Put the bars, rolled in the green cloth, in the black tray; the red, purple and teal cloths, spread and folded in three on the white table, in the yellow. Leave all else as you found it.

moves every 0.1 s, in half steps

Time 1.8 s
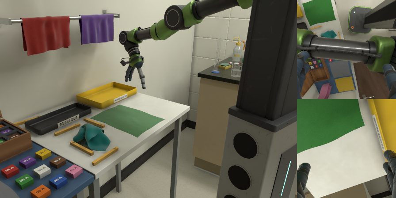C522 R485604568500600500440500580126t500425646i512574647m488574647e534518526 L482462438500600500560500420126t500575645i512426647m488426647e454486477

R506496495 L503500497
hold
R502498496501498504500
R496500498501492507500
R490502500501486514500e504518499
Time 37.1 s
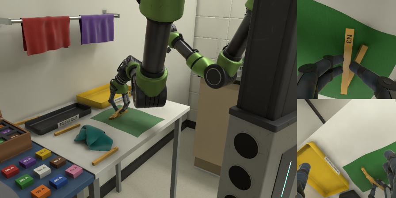C522 R506588573485598510541515410126t500425646i512574647m488574647e574570492 L467626527500600500407500537008t500513645i512488647m488488646e501569436

L524506514502534499500
L522508511502530499500
L518506509500526500500
L512508505500520500500
L510508502500514500500
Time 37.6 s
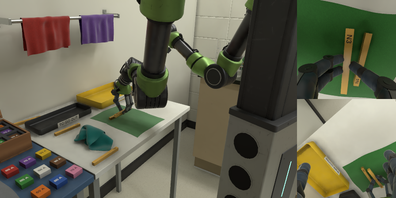C522 R506588573485598510541515410126t500425646i512574647m488574647e574570492 L471628530500600500417500555008t500513645i512488647m488488646e502570435

L506508501
L504510499
L502510499
L502512499
L500512497
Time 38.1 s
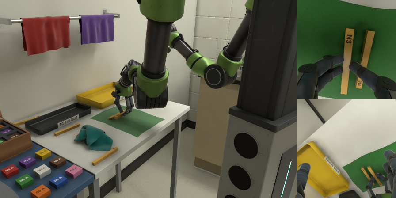C522 R506588573485598510541515410126t500425646i512574647m488574647e574570492 L472630530500600500418500557008t500513645i512488647m488488646e502570435

L500514497
L500514497
L500512497
L500508500
L502506499
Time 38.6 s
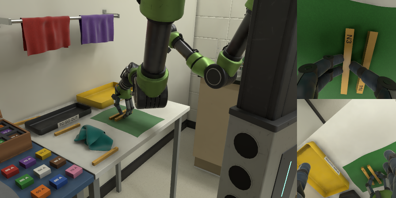C522 R506588573485598510541515410126t500425646i512574647m488574647e574570492 L472633530500600500418500557008t500513645i512488647m488488646e502570435

hold
hold
hold
Lt500493497i500507497m500507497
Lt500498499i500503499m500502499
Lt500501500i500499500m500499500
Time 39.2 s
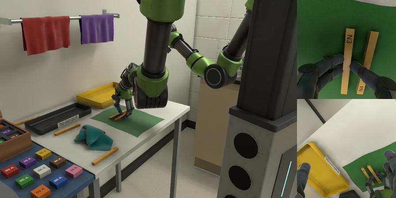C522 R506588573485598510541515410126t500425646i512574647m488574647e574570492 L472634530500600500418500557009t500514645i512488647m488488646e502570435

Lt500502500i500497500m500498500
Lt500502500i500497500m500497500
hold
hold
Lt500501500i500499500
Lm500499500
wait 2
L500494497
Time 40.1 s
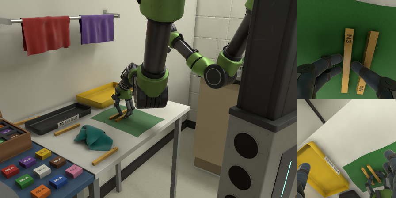C522 R506588573485598510541515410126t500425646i512574647m488574647e574570492 L472634530500600500418500557015t500517645i512484647m488484646e502570435

L500486497
L500476497
L500470497
L499466496
L499466493t500501500i500499500m500499500
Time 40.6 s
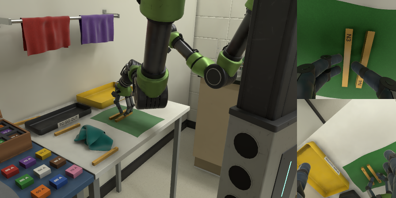C522 R506588573485598510541515410126t500425646i512574647m488574647e574570492 L472629530500600500418500557015t500517645i512484647m488484646e502570434

L499466486
L500468474t500502500i500498500
L500468453m500499500
L501468432t500502500i500498500m500498500
L499468410
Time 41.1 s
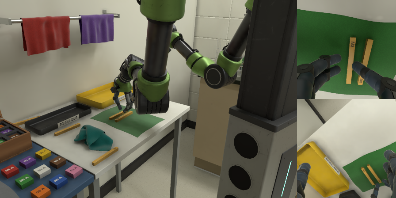C522 R506588573485598510541515410126t500425646i512574647m488574647e574570492 L472622523500600500418500557019t500519645i512482647m488482647e503572428

L497468399
L497470392t500501500i500499500m500499500
L497476389t500502500i500498500m500499500
L497482389m500499500
L495488393t500501500i500499500
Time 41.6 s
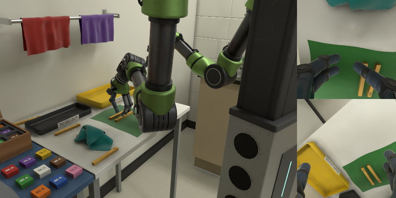C522 R506588573485598510541515410126t500425646i512574647m488574647e574570492 L471616500500600501418500557023t500521645i512480647m488481647e507576407

L493492400
L491498401m500499500
L489502398
L486504395498502501500
L487506392
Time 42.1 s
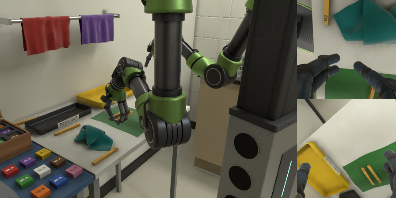C522 R506588573485598510541515410126t500425646i512574647m488574647e574570492 L468616478500600500418500557024t500521645i512480647m488480647e513576388

L485508391
L486510395500502500500
L486510401
L487510412
L486512423t500501500i500499500
